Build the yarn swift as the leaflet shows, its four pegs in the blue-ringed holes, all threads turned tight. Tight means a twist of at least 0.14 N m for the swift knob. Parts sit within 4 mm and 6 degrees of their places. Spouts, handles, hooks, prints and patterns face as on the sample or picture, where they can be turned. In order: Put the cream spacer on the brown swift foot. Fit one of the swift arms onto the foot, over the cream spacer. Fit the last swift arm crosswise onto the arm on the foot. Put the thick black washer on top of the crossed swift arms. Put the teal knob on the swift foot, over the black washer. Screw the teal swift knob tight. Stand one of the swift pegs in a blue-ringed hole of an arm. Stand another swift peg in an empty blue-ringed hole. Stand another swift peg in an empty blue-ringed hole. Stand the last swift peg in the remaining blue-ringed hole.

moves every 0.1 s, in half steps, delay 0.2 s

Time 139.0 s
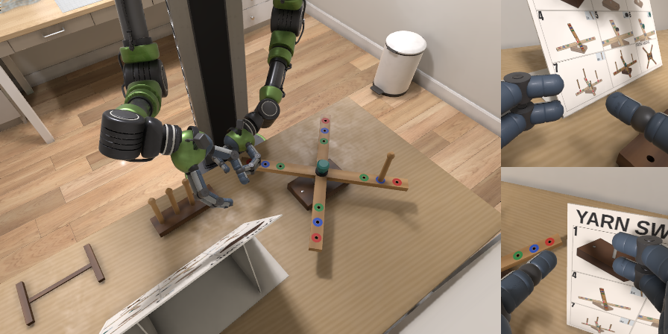C554 R487645340569558455445500416047t500467646i512531646m488532647e427645430 L478692383488505401401501512031t500525630i512476631m488477631e527655513

L382514497498518500500
L404510497500516500500
L431508499500512500500
L462504500
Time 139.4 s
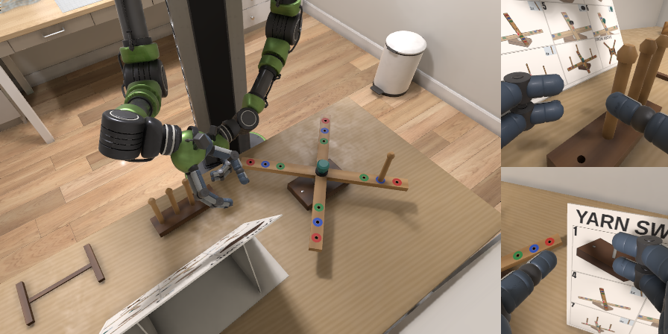C554 R486645340569558455445500416047t500467646i512531646m488532647e427645430 L458694383479503402402500521031t500525630i512476631m488477631e523655503

L482500501
hold
hold
hold
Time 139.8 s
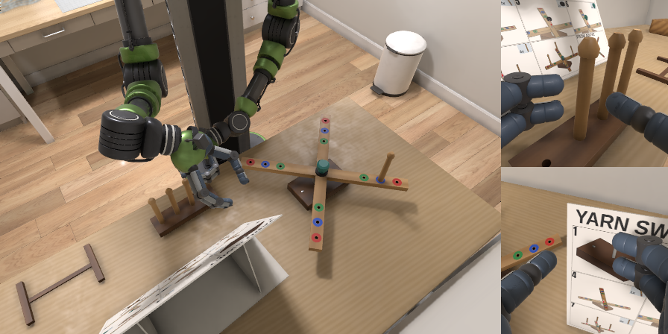C554 R486645340569557455445500416047t500467646i512531646m488532647e427645430 L453695382476504403403500524031t500525630i512476631m488477631e521655500

hold
hold
L503498504
hold
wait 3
